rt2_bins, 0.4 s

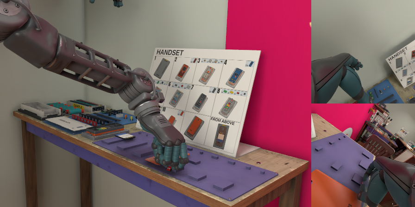R 182 -498 2, 0 -2 -100, -1 -100 2, 3, tips 17 34 106, 19 59 107, 7 44 67, -10 41 60. L 340 -21 445, 0 0 -100, -100 0 0, 96, tips 15 12 123, 21 -106 124, 4 -106 125, -13 -107 122. Base. Camera -343 -997 296, 68 71 -18, 73 -69 2

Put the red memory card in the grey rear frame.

0 128 127 132 128 128 128 255 128 128 128 128 128 128 128 128 128 128 128 128 128 128 128 128 128 128 0 128 128 128 128 128 128 128 128 128 128 128 128 128 128 128
